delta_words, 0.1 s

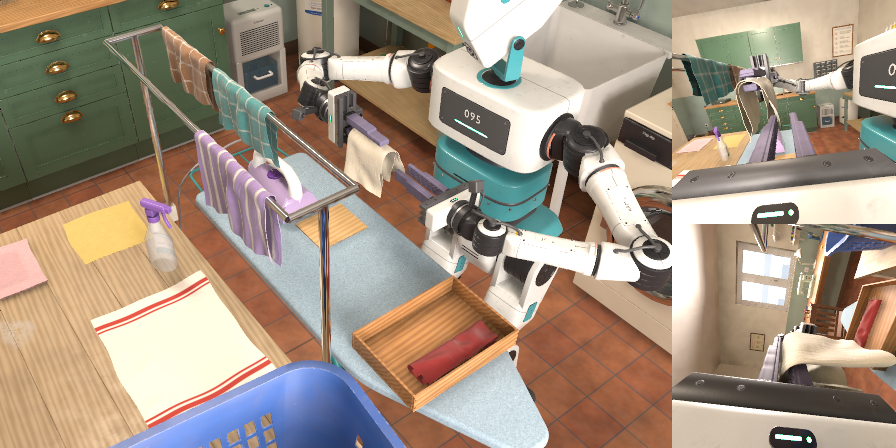R 92 846 1230, 58 0 -81, 0 100 0, 13. L 150 924 1235, -58 -1 82, 82 0 58, 24. Base. Camera 2102, 0 66 76, 100 1 0

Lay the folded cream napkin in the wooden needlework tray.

L right 5 near 7 open 11 B500500500
